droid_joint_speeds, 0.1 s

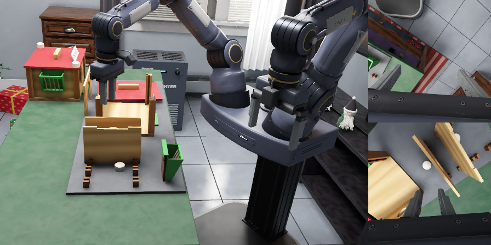R joints -1 43 14 70 -30 74 85, 572 -171 185, 0 0 -100, 89 46 0, 32. L joints 5 9 -4 92 -20 77 -4, 419 343 274, 0 0 -100, 0 100 0, 110. Torso joints 527. Base. Camera 1052 793 660, -57 -69 -45, -80 60 8

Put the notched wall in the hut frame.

[-0.13, 0.53, 0.42, -0.56, -0.32, 0.30, -0.82, 0.71, 0.00, 0.01, 0.00, 0.01, 0.00, -0.02, 0.00, 0.00, 0.006, 0.000, 0.000, 0.00]
